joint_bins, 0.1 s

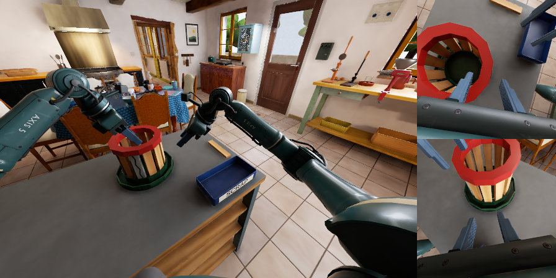R joints 62 33 -42 97 -104 83 -16, 546 -90 203, 31 57 -76, 90 -43 5, 42. L joints 79 22 -52 77 -101 95 -19, 572 69 231, 16 -40 -90, -92 -38 0, 53. Torso joints 404. Base. Camera 112 -31 491, 78 -29 -56, -35 -94 0

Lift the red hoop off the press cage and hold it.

128 128 128 128 128 128 128 98 126 126 126 127 126 124 127 97 128 128 128 128
